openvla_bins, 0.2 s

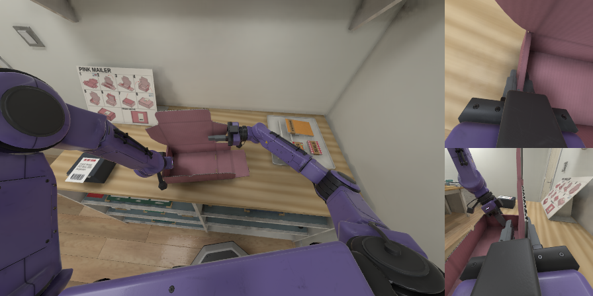R -49 -59 657, -100 3 -4, -4 -92 39, 25. L -252 71 706, -4 9 100, 100 -7 5, 13. Base. Head -8 52. Camera 1449, 0 -61 -79

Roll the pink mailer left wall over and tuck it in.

141 127 128 128 140 124 69 128 128 128 128 128 128 0 128 128 128 128 128
